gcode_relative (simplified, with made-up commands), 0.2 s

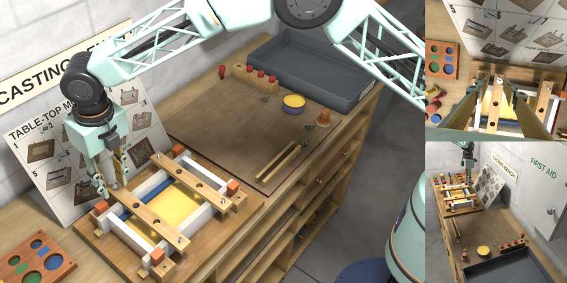R 757 610 145, 0 1 -100, -1 -100 -1, 48. Camera 85 977 996, 47 -54 -70, -76 -65 0

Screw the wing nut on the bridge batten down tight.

G91 G1 X-12.4 Y4.6 Z-0.3 A0.0 B-0.1 C4.2 S48.3
